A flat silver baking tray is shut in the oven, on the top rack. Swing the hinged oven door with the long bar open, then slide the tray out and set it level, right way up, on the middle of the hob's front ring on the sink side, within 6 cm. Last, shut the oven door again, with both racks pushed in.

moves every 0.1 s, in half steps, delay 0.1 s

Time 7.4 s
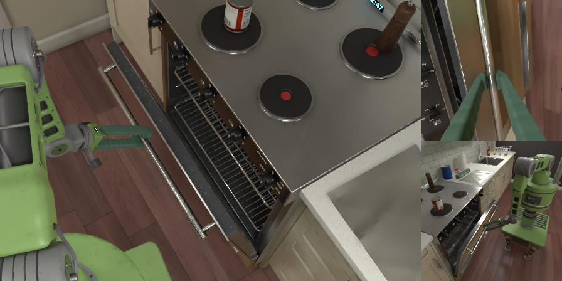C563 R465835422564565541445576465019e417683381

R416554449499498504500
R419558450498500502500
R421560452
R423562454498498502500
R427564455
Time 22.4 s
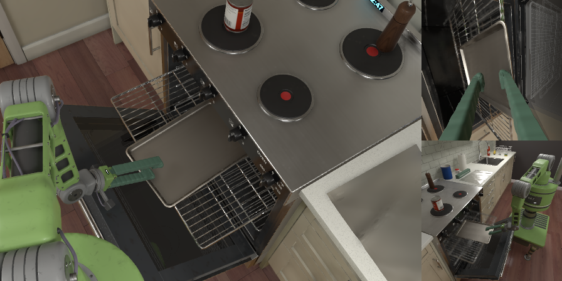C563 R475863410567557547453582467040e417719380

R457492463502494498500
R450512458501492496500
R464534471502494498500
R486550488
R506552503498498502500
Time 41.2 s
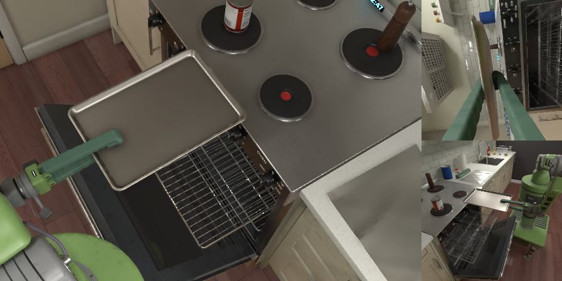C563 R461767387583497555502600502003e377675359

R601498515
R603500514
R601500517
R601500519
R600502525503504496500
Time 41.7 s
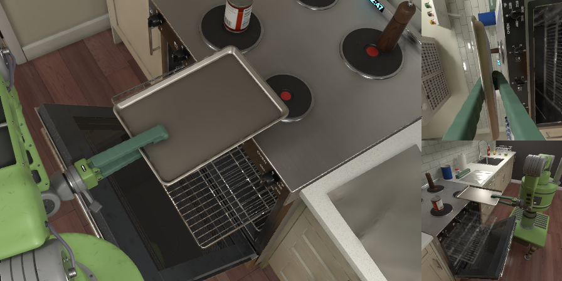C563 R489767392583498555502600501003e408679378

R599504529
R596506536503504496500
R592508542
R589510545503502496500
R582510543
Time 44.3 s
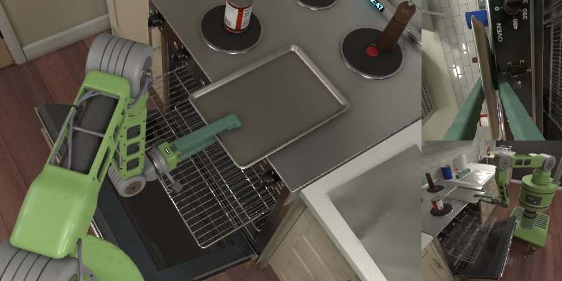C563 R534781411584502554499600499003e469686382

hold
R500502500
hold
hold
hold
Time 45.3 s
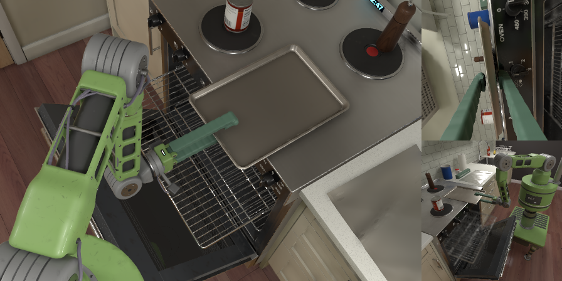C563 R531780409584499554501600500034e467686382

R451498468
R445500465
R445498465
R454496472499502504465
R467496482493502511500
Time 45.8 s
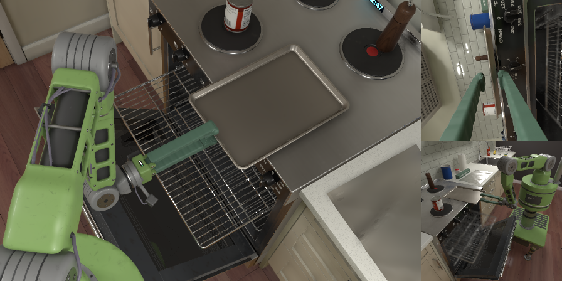C563 R517779400584500555500600500035e452688385

R481494490490500515500
R489494495490500517500
R494494499492500513500
R496496499493502509500
hold
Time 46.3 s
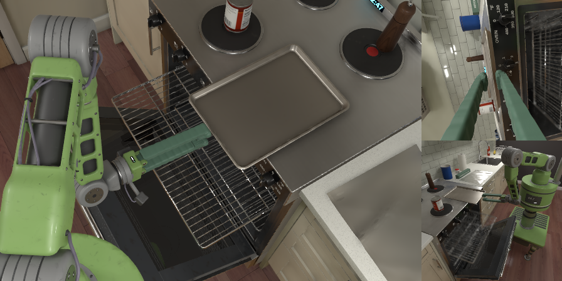C563 R513778397583515554487599492017e445674383

R500500500498500502500
hold
hold
hold
hold
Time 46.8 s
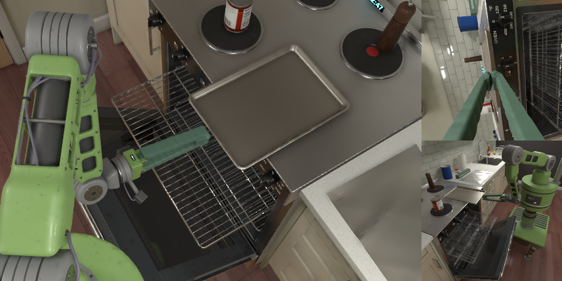C563 R513777397583517553485598491000e445671382

hold
hold
R500502500
hold
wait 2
R507500505
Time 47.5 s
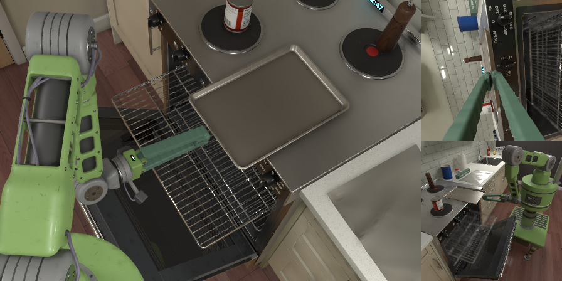C563 R513778397583517553485598491000e445671383

R515502510
R524502515
R528502516
R531502518
R531502518
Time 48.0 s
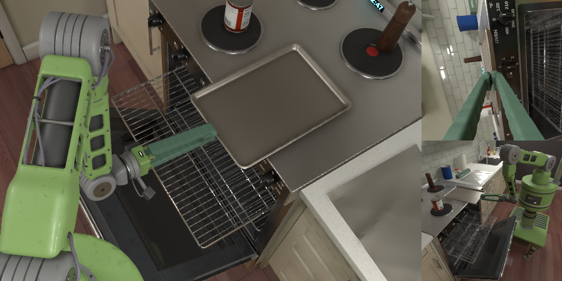C563 R518778401583517553485599491000e451671382

R531500520
R531500520
R531502518
R531502518
R526502517
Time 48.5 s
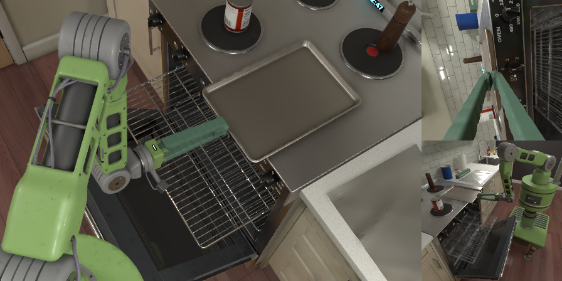C563 R526778406583517553486599491000e460669381

R522504515
hold
hold
R496500499
R487500494
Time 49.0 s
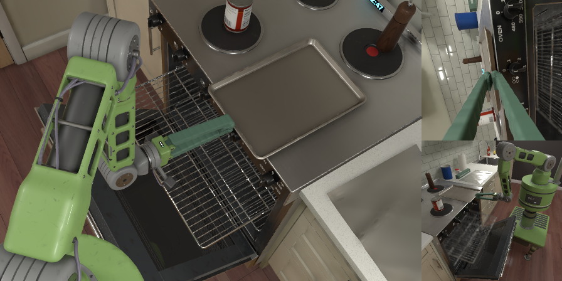C563 R529778408583517553485598491000e464669380

R474500485
R463502479498500502500
R454506476497500506500
R452510476495502509500
R455510480493502509500
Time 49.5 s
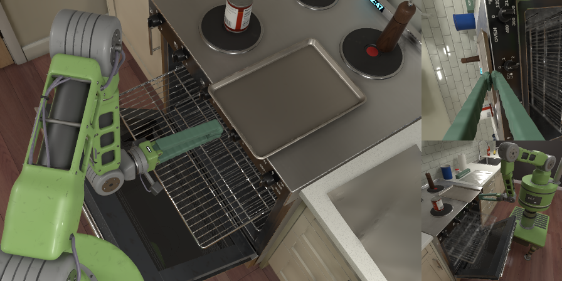C563 R520779403582521553482598489000e456668381

R462510485495500507500
R474508487497500504500
R483504492497500504500
R492502497
hold
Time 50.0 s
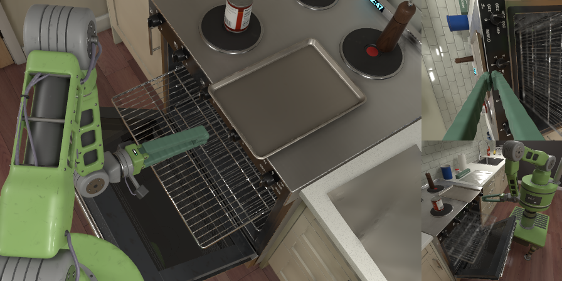C563 R512781399581528552477596485000e446665381

hold
hold
R496510499
R490522499498500502500
R478542499497500504500
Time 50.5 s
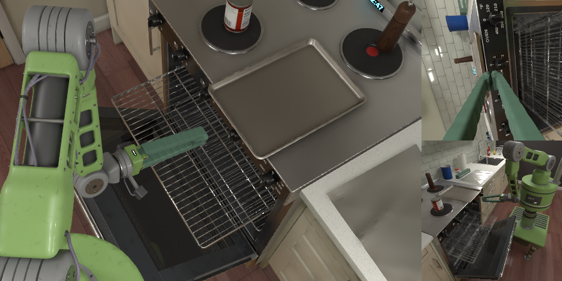C563 R511783399581528552476596485000e445666381

R467562494495500507500
R459582495495500509500
R455592496493500511500
R453596494493500511500
R451596492491500511500
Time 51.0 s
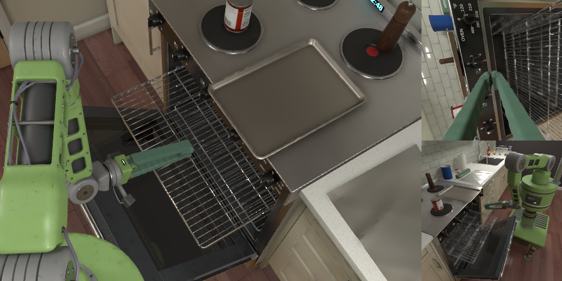C563 R501803398579536551470593481000e435679384

R451596492492500513500
R451596494492500513500
R451598494492500513500
R451598494492498513500
R453596494492498513500
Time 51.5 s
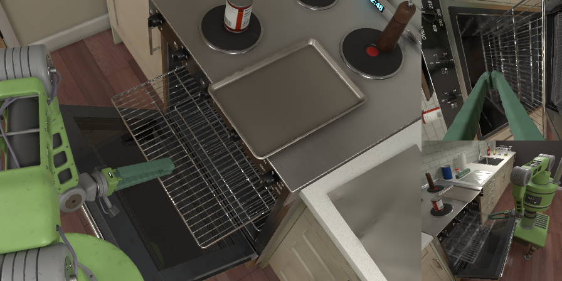C563 R487830396575546547461589475000e420697383

R451594494492500513500
R451596494494500513500
R451596494494498513500
R453594494492498513500
R459588497492500513500
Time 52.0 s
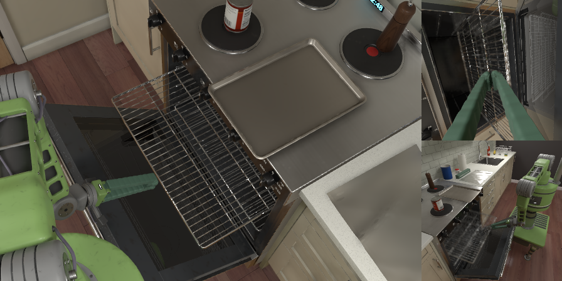C563 R474857395570556545453583470000e410715379

R485574508
R513558518497498506500
R531542524
R540528527
R542514527
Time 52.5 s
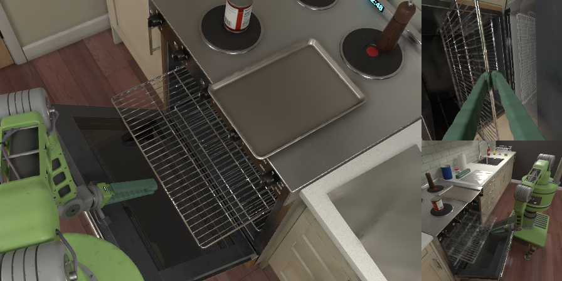C563 R475874399567561543449579467000e414728377

R540504525
R538498525
R542498529
R555500537
R571500545500500500500
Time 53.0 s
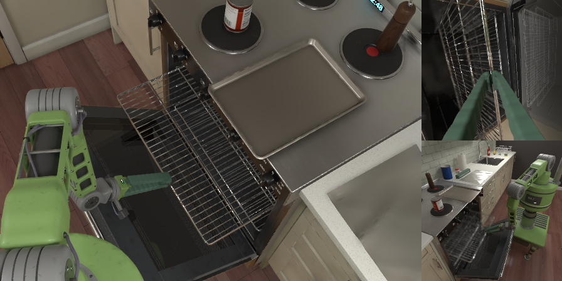C563 R486875406566562543448579466000e429728380

R582500552
R588500557
R590500557
R590498557
R588498557
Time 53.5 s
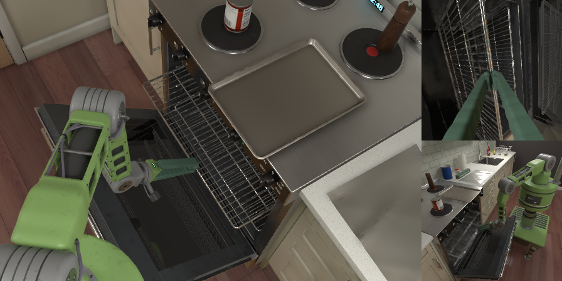C563 R510875421566562542448578466000e452728381

R584500555
R571500547
R557500535
R540498525
R526498517
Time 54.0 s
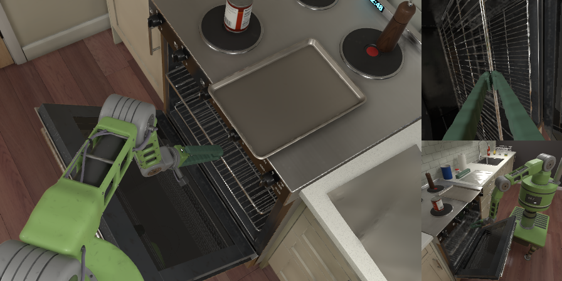C563 R530875434566562542448578466000e468730377

R520500513
R520500513
R518500512
R515500510
R509500505
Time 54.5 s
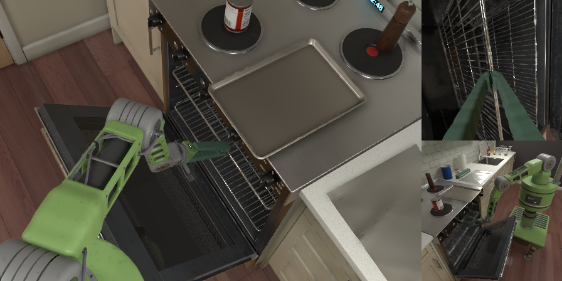C563 R535875438566562543448579466000e472732376

hold
hold
R491492495500500500540
R480482489500500500540
R465468478500500500540
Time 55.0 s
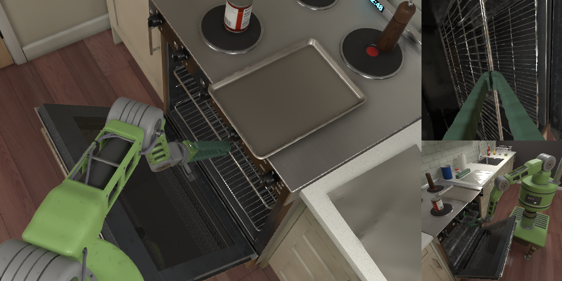C563 R535874437566562543448579467000e472731376

R447456469500500500540
R430454461500500500540
R419458456500502500533
R411464455
R408470458
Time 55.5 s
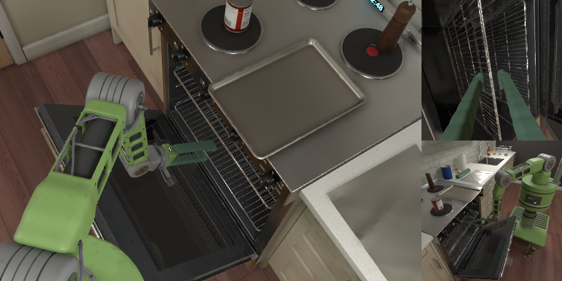C563 R517863427565562543448579467037e463716382

R406476458
R404476458
R404476458
R406474460
R406476458
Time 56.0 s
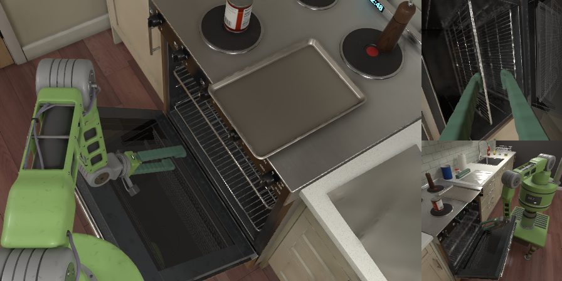C563 R490855416566562543448579467048e439708385

R406474458
R406474458
R406476458
R406476460
R406476458
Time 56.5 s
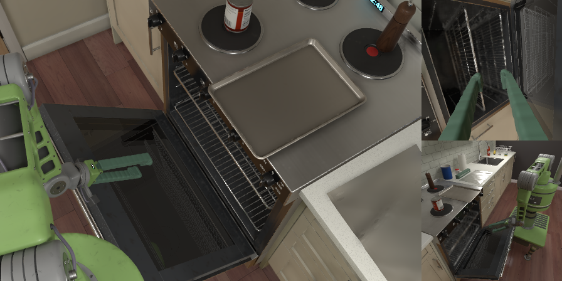C563 R464848404566562543448579467048e409702380

R406476460
R404478460498500498500
R404480460
R402484463
R400488463
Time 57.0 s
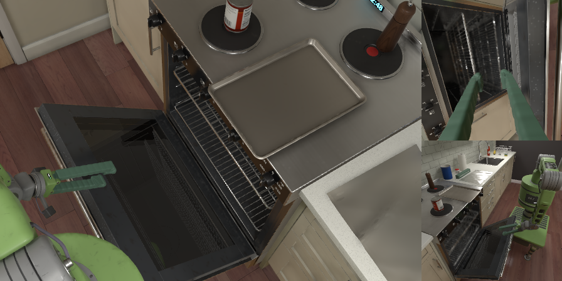C563 R438841392566561543449579467048e380695365

R400492465
R400496465
R401506467
R409530472
R422556476
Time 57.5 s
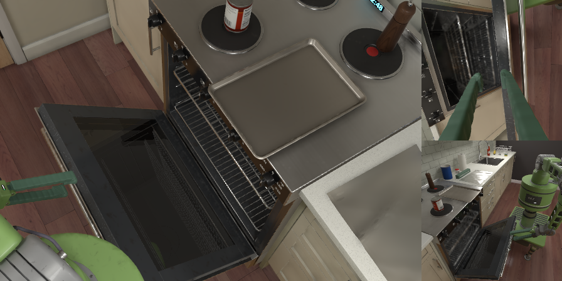C563 R410841382566561543449579467048e361693345

R446580485
R469596494
R497600506
R519596520
R540584531
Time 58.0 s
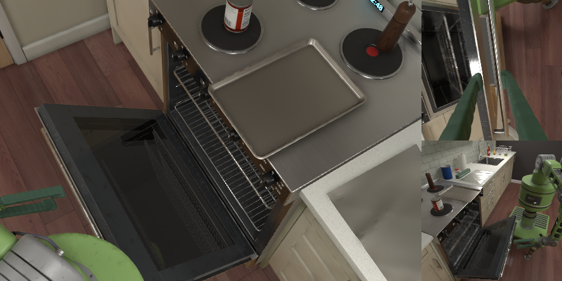C563 R401865380568560542449580467048e357717337

R556566539
R553550535501498504500
R542538527
R533526520
R524516515
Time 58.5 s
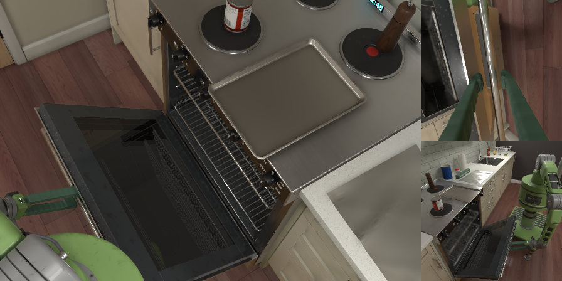C563 R413880389567561542449579467047e368733344

R517508510
hold
hold
R506498503
hold
R509498505
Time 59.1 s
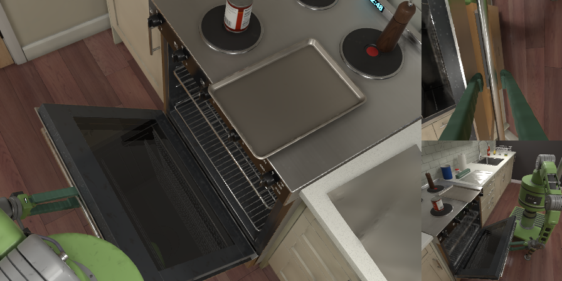C563 R414882390566561543449579467046e370736345

R513498506500500500460
R513498506500500500460
R511498505498500502460
hold
R509498505500500502460
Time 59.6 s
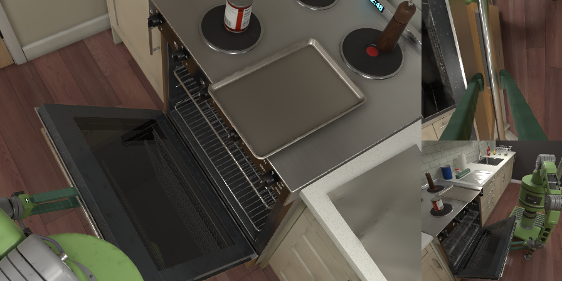C563 R415882390566561543448579467040e370736345

R500498502500500500463
hold
hold
hold
hold
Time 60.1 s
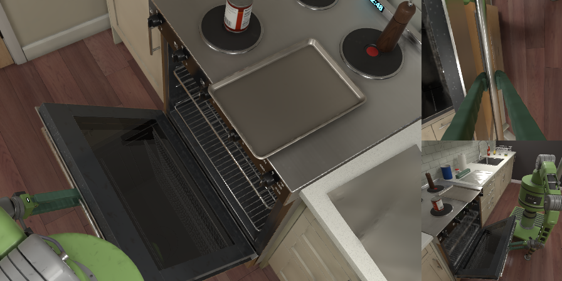C563 R415883390566562543448579466019e371736346

R505490505
R509482507
R518472512
R527458519
R538444525
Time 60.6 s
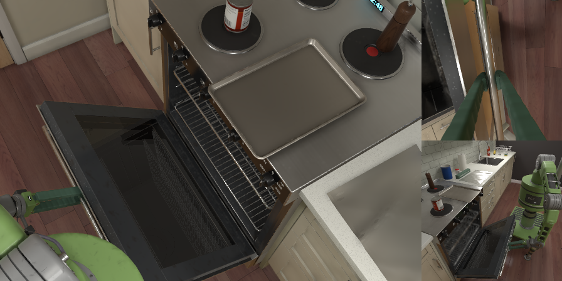C563 R417880391565563543447578466019e371733348

R549430534500502498500
R562420540500502498500
R569416545500502498500
R573420547500502498500
R575424550
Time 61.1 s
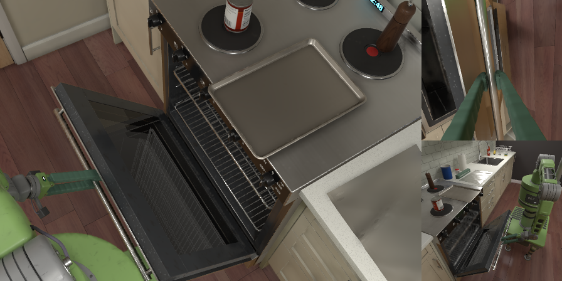C563 R431862400563565542445576465019e379714362

R578426552502502498500
R582430554
R584434555501502496500
R584438555501502496500
R584442555502502498500
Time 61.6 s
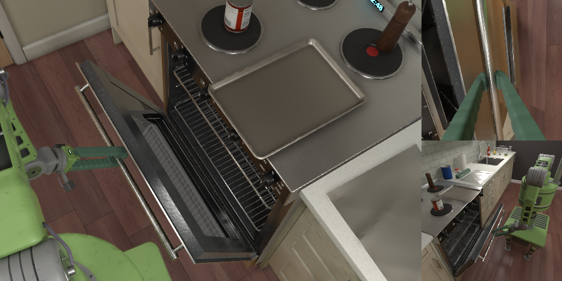C563 R450845412562567540443574463019e398694376

R586446557502500498500
R589450559502500498500
R589456559502500498500
R589460559500500500500
R591464558
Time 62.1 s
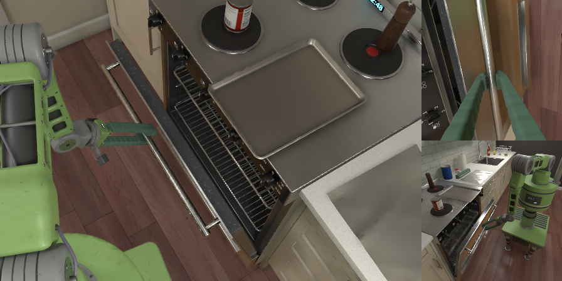C563 R473832427561569539442572462019e422680382

R591466560502500500500
R589472559502500498500
R582476556502500498500
R567482546
R549486534502500498500
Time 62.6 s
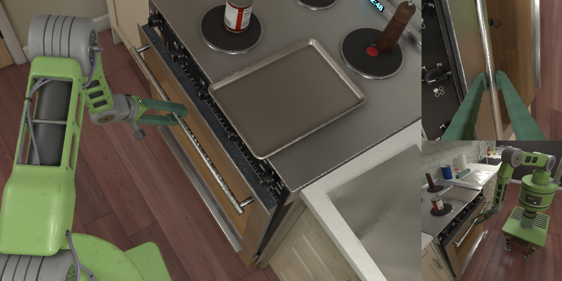C563 R496825442559572538440570461019e445674383

R527490519
R513494510
R507494505
R509494509502500498533
R511494509
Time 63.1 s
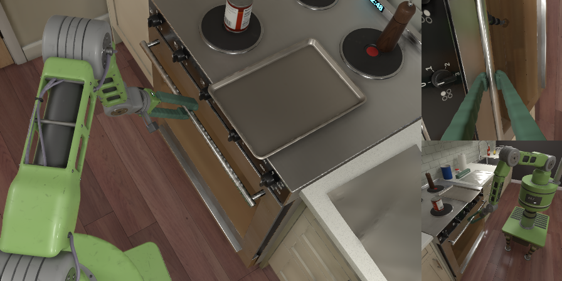C563 R502824446559572538440570461019e451674383

hold
hold
hold
hold
hold
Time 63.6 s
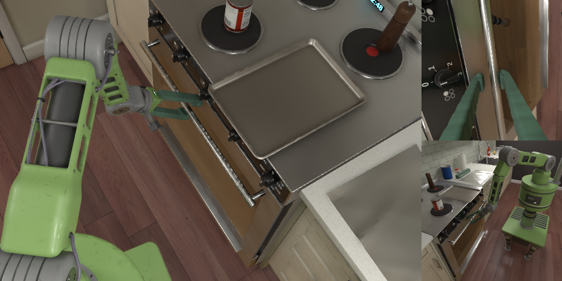C563 R504824447559571538440570462043e452674383

hold
hold
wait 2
R494494497
R487486492
R476474485
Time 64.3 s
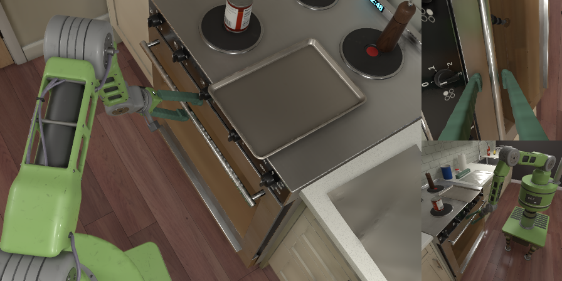C563 R503823447559571538440571462052e451674383

R467464476500500500538
R456450472
R449442466
R447438467
R449440466
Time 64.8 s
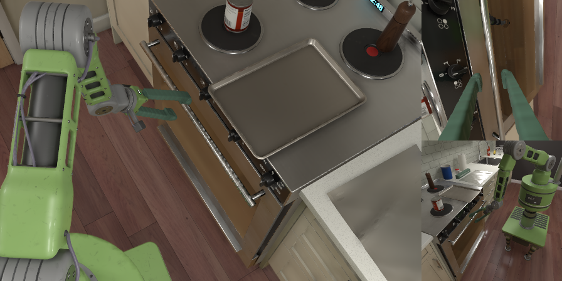C563 R493812440559571539441571462052e444661379

R454446470
R462456475
R476470483
R485482492
R494494497
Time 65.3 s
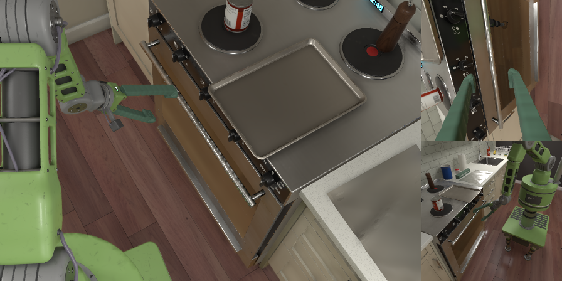C563 R481798432559571539441571462090e435647373

hold
R500500500
hold
hold
hold
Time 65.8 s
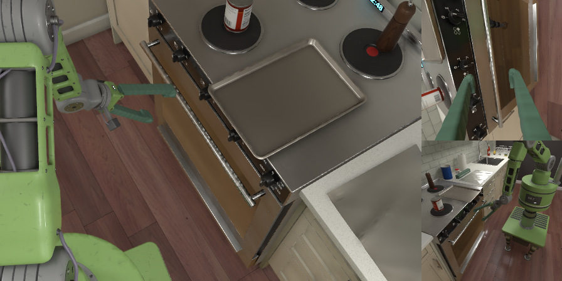C563 R481797432559571538441571462090e434646372

hold
hold
hold
hold
hold
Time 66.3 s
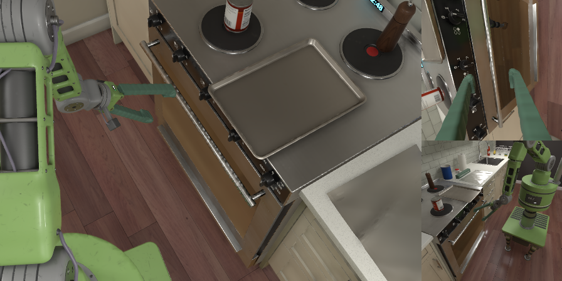C563 R481797432559571538441571462090e434646372

done
